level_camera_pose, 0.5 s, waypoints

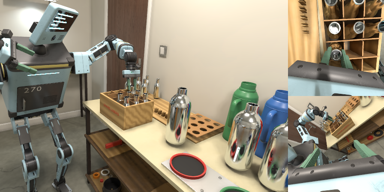R -466 151 803, 58 48 66, 43 50 -75, 110. L -54 358 1218, 12 96 -25, -92 1 -40, 30. Base. Camera 542, 2 32 95, 100 -8 0
R384538451558548566543550425110 L487589555512596475408501460030 B500500500

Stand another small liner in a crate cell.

R383538451 L487593555512596476408501460020
